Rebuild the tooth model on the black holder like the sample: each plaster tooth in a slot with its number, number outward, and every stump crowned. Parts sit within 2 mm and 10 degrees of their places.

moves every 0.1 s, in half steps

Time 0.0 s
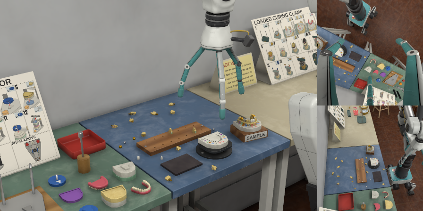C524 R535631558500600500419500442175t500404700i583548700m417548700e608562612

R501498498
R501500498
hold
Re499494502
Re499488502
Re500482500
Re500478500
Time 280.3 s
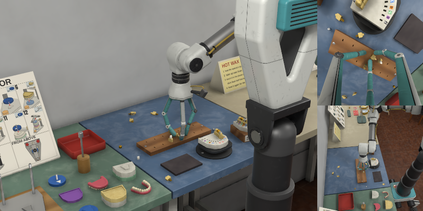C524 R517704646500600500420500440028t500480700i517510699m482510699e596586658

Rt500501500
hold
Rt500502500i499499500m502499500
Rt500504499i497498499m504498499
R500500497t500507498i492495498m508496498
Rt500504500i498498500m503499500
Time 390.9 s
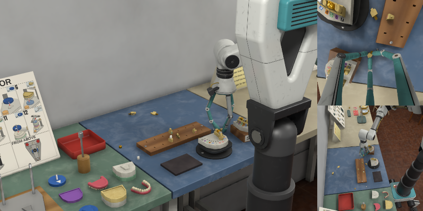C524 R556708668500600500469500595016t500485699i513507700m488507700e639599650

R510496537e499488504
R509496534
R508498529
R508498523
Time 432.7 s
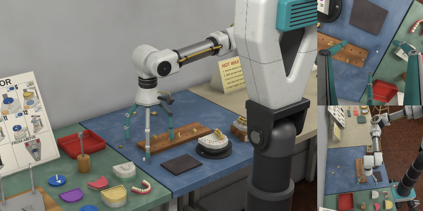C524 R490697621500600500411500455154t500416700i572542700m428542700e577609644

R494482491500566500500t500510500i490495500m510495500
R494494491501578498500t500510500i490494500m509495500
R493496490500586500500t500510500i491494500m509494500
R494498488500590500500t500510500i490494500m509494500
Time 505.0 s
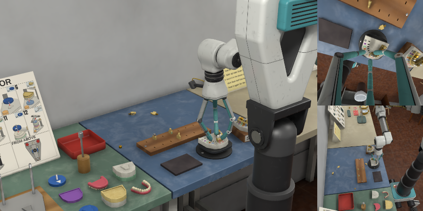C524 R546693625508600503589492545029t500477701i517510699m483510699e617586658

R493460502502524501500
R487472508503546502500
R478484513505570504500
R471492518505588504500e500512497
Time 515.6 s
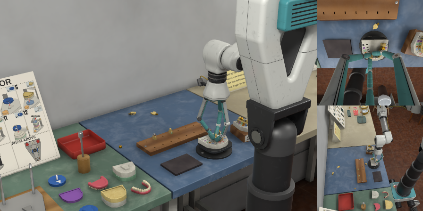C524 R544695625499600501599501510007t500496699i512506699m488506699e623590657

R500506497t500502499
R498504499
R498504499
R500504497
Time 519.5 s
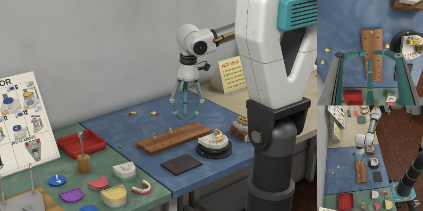C524 R521692661496600504496504400026t500481699i517510699m483510699e613595656

R447510578500606507500e453522493
R447510578501606508500e452524491
R447512578501606508500
R447512578500606510500
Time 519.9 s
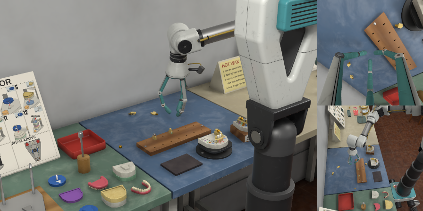C524 R512694675495600506439502421026t500481699i517510699m483510699e604598655

R445512577498606509500
R447512575497606510500
R448512573497606510500
R451514573497606510500e424516475
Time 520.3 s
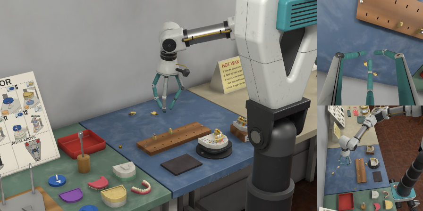C524 R503697688494600507405496470026t500481699i517510699m483510699e593603652

R453518570497604510500e419514472
R455520567497600510500e414512468
R463522553498586509500
R473522537500566507500
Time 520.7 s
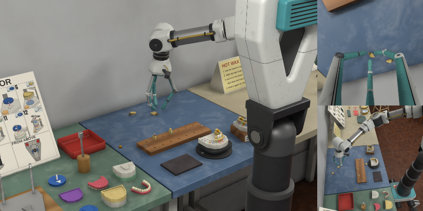C524 R496701699493599508403491524026t500481699i517510699m483510699e579605647

R486514519502540504500
R494506508
hold
R500498497502502501500
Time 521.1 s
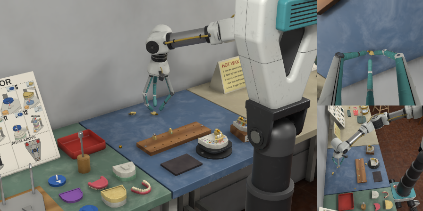C524 R495702702493599509407490536026t500481699i517510699m483510699e575606645

hold
hold
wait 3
R500494497
hold
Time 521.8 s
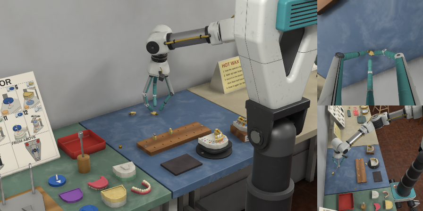C524 R495702702493599509407490536026t500481699i517510699m483510699e575606645

hold
R501506496
R502518497500502500500
R502526497
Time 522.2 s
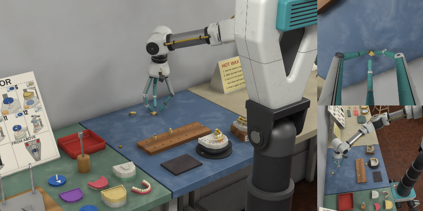C524 R495704702493599509407490536026t500481699i517510699m483510699e575606645

R502524497
R501518498500502500500
R502512497
hold
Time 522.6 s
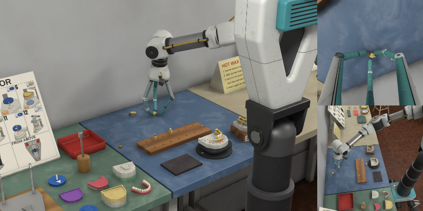C524 R495708702493599509408490537026t500481699i517510699m483510699e572608643

hold
hold
Rt500505500i497498500m504498500
hold
Rt500505500i497498500m504498500
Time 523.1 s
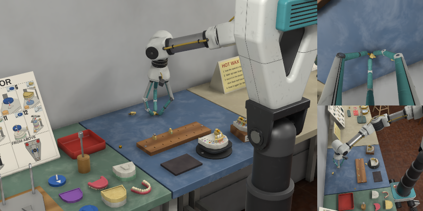C524 R495708702493599509408490537020t500485699i515509699m486508699e572608643

Rt500505500i497498500m504498500
Rt500505500i497498500m504498500
Rt500505500i497498500m504498500
Rt500505500i496498500m504498500
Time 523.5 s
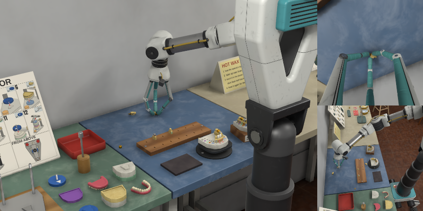C524 R495708702493599509408490537010t500491700i512507699m490506700e572608643

R500498497t500505500i501500500m500500499
Rt500505500
Rt500502498i495498498m505497498
Rt500500499
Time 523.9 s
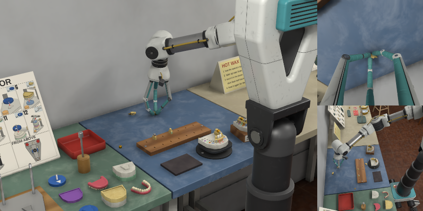C524 R495708702493599509408490537007t500496699i512507699m490506699e572608643

Rt500500499
Ri495498499
hold
Rm505499499
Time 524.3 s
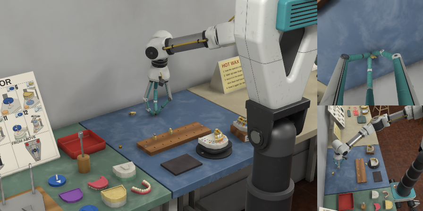C524 R495708702493599509408490537006t500496698i512506699m490504699e572608643

hold
R502498497500498500500
R502498497501488498500
R502498497502474497500
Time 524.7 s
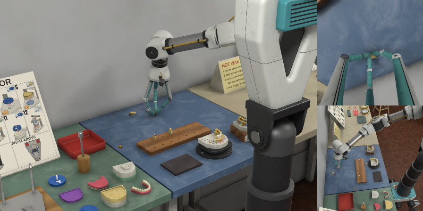C524 R495708702492599509407490535006t500496698i512506699m490504699e572608643

R501498498504460495500
R501498498504448495500
R500498500505438494500
R500498500506432495500
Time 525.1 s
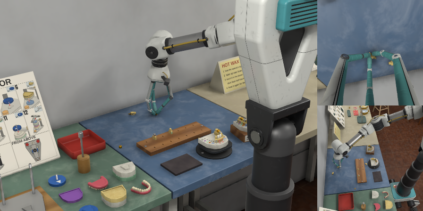C524 R495708702493599509401492510005t500496698i511507699m491503699e572607643

R500498500506424495500
R500498500506420492500e491488498
R500498500506416492500
R498498499507414490500
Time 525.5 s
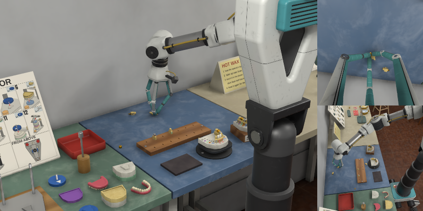C524 R495708703492599509406496466005t500496698i510508699m491502699e571606644

R498498499506414492500
R498498499506428492500
R501498498505454496500
hold
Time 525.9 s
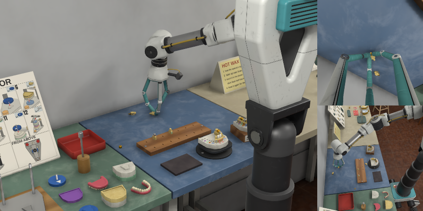C524 R495708703493599509428501430005t500496698i510507699m491502699e570605643

hold
hold
hold
hold
hold
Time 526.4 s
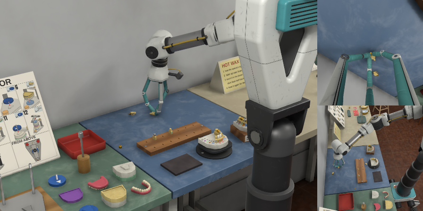C524 R495708703492599510430502428005t500496698i510507699m491502699e571605644

R501498496500494500500
R500500497501486498500
R500500497502466497500
R500500497504448495500
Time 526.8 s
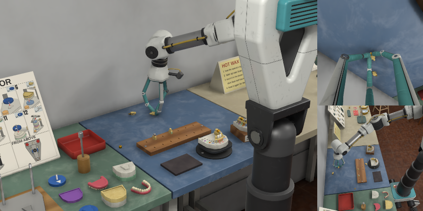C524 R495708703492599509436502423005t500496698i510507699m491502699e571605644

R500500497505438494500
R497498498505436494500
R497498498506444495500
R497498498505454496500
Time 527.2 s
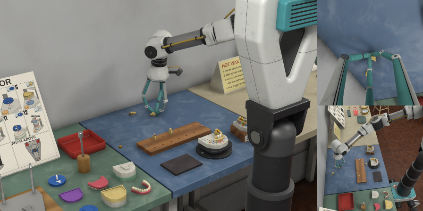C524 R495708703492599509466506406003t500496698i509506699m491503699e569605643

R500498497504470498500
R500498497501484498500
hold
hold
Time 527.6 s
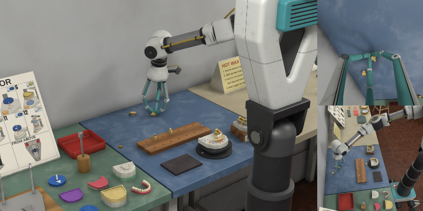C524 R494708703492599509478507403003t500496698i509506699m491503699e569605643

hold
hold
Rt500499501i499498500m503501500
Rt500493501i503500500m498503500
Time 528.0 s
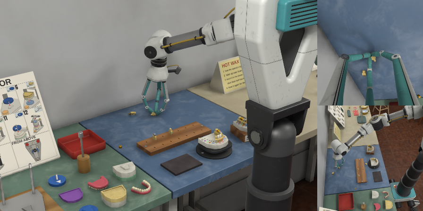C524 R494708703492599509479507403004t500495699i509506699m491503699e569605643

Rt500487501i507503501m493506500
Rt500487500i508504501m492507500
Ri506503501
Ri506503501
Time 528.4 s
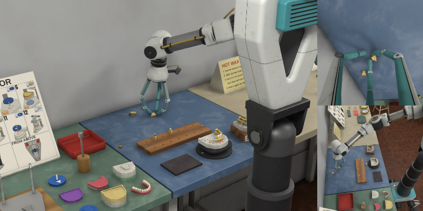C524 R494708704492599509479507403025t500480699i515509699m483510699e569605643

hold
Ri504502501
Ri504502501
hold
Ri504502501
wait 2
R502490494514500495500
R500484490530502490500
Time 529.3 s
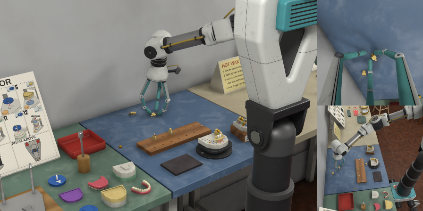C524 R494708704493599510479509403028t500480699i518510699m483510699e569605643

R499478484553502482500i502501501e528498516
R496478482568504479500i498499500
R493482480578504476500
R493488480578504476500
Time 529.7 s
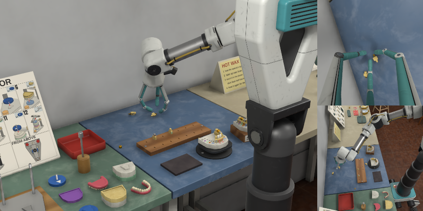C524 R495704704505590542480543412028t500480699i519511700m483510699e572605645

R490494483571502478500
R492498487559502484500
R496498492540500490500
hold
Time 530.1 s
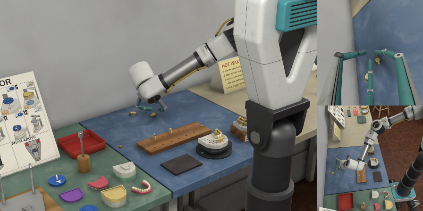C524 R495703704515570570485572432028t500480699i518510700m483510699e564611637

R500496497
hold
hold
hold
hold
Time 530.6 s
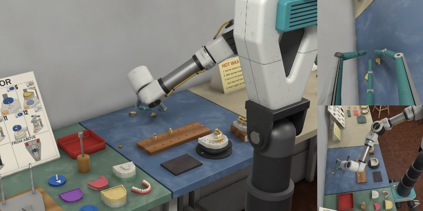C524 R494703704515567573486574435028t500480699i518510700m483510699e564612636

R501490498486508512500
R503484500470516523500
R505478504453526537500
R505478504438532546500e559464551
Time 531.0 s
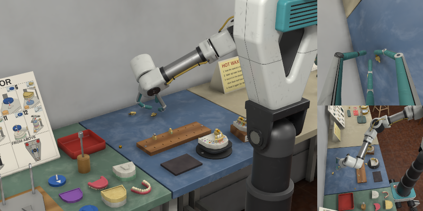C524 R495702703511580559470559425028t500480699i518510700m483510699e568609640

R504480505429540549500e552464544
R502484504425542547500
R500492503431540539500
R500498500443534530500
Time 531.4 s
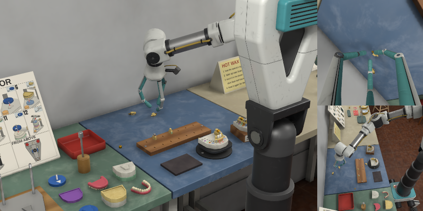C524 R495702702498598522442516420028t500480699i518510700m483510699e575604646

R500500497461522519500
hold
hold
hold
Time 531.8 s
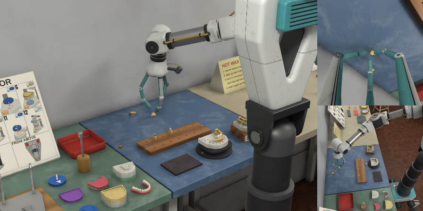C524 R494702701493599510436503424028t500480699i518510700m483510699e574604646

hold
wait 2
R502510497500502500500
R502522497
R502528497500504500500
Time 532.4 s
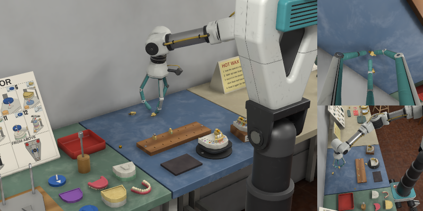C524 R494704701493599509435502424028t500480699i518510700m483510699e574605645

R501526498
R502520497
R502514497500502500500
R501506496
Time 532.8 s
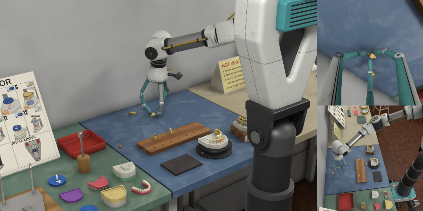C524 R494708701493599509434502425027t500480699i518510700m483510699e571607643

hold
Ri499500500
hold
Rt500502500i497499500m502499500
Rt500504500i496498500m504498500
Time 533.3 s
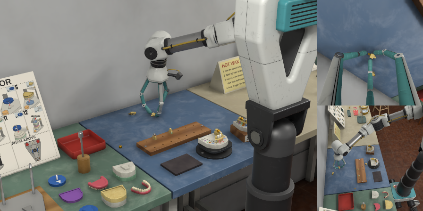C524 R494708701493599509434502425024t500481699i516509699m484510699e571607643

Rt500504500i496498500
Rt500504500i496498500m504498500
Rt500504500i497498500m504498500
Rt500504500i497498500m504498500
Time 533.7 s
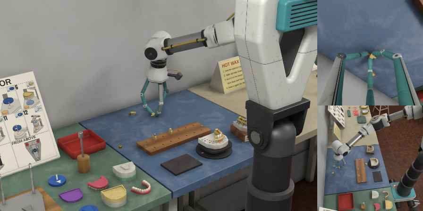C524 R494708701493599509434502425015t500487699i512507699m488507700e571607643

Rt500504500i501500500m499500500
Rt500504500
Rt500504500
Rt500504500
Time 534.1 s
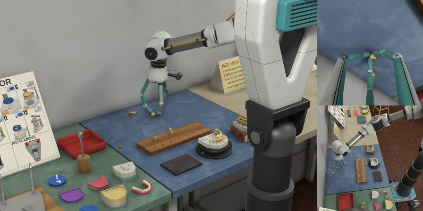C524 R494708701493599509434502425012t500492699i513507699m487508700e571607643

Rt500500499m501499500
Rt500501499i498499499m504498498
Rm504498499
Ri497499500
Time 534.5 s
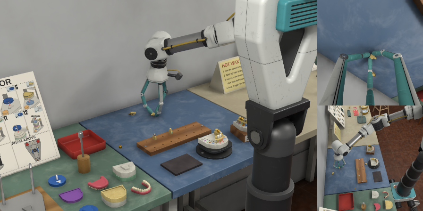C524 R494708701493599509434502425010t500493698i512507698m488506699e571607643

hold
Ri498499500
hold
hold
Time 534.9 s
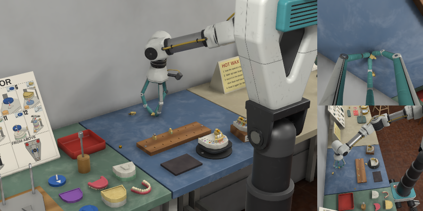C524 R494708701493599509434502425010t500493698i512506699m488506699e571607643

R500498497503488500500
R500498497504476498500
R500498497502464497500
R500498500504458495500
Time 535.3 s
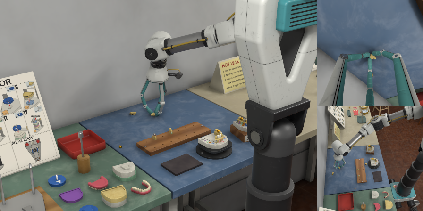C524 R494708702493599510445504417010t500493698i512506699m488506699e571607643

R498498499504458495500
R500498497504462495500
R501498496502474497500
hold
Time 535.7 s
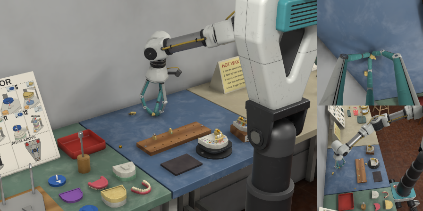C524 R494708702493599510462506408010t500493698i512506699m488506699e570606643

Rt500497501i500501500m501501500
Rt500491501i503502500m498503500
Rt500488501i505503501m495504500
Rt500491500i505503501
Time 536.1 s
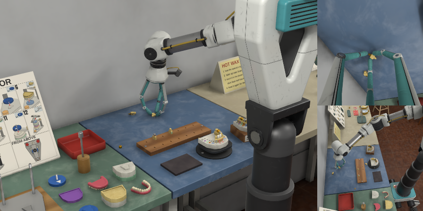C524 R494708702493599510463507407019t500484699i513507699m485509699e570606643

Ri505503501
Ri506504501
hold
Ri505503501
Ri505503502
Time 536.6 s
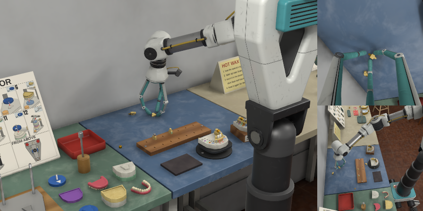C524 R494708702493599510463507407026t500480699i517510699m483510699e570606643

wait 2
R501484496
R501472496
R500462497
R501462498i498499499
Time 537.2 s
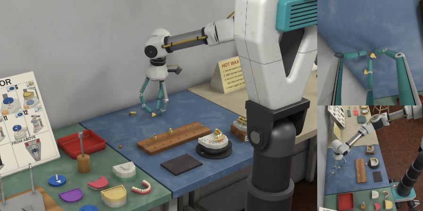C524 R494705702493599510463507407029t500480699i521512700m483510699e572605645

R500472497i497498499
hold
hold
hold
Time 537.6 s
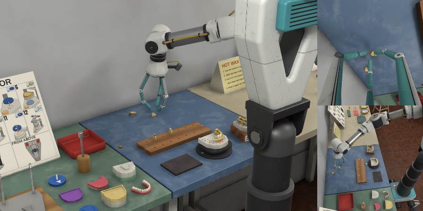C524 R494702702493599510463507407027t500480699i518510700m483510699e574604646

hold
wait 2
R499508494500504500500
R499520494499506502500e483504490
R499528494499508502500
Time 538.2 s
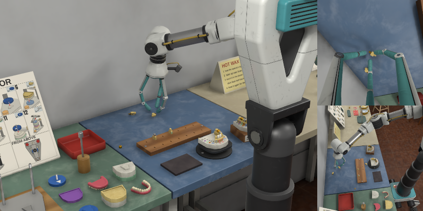C524 R494704701493599509461506408027t500480699i518510700m483510699e573604645

R501526496500508503500
R499518494502506501500
R499512494500504500500
R500506497
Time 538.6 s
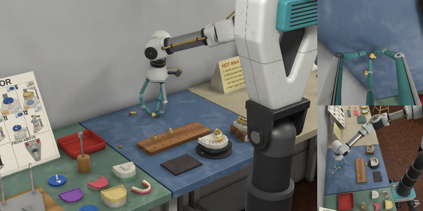C524 R494708701493599510458506409027t500480699i518510700m483510699e571605644

hold
hold
hold
hold
Rt500504500i496498500m504498500
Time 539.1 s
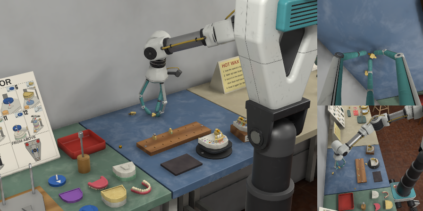C524 R494708701493599509458505410027t500480699i517510699m483510699e570606643

hold
Rt500504500i497498500m504498500
R501498496t500504500i497498500m504498500
Rt500504500m504498500
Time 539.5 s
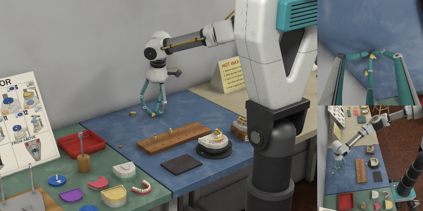C524 R494708701493599509458505410015t500487699i513508699m488507700e570606643

Rt500504500i497498500m504497500
Rt500504501i501501501m499500500
Rt500504500
Rt500505500
